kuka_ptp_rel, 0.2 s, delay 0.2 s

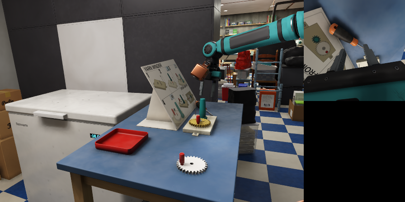R joints 0 3 100 12 76 -113, 690 45 89, 2 20 -98, -94 -33 -9, 47. Camera 65 974 347, 73 -64 -25, -67 -74 -5

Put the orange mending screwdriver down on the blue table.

PTP_REL {A1 -0.30, A2 0.15, A3 0.09, A4 -0.50, A5 -0.86, A6 -6.31}
GRIP(46.1)
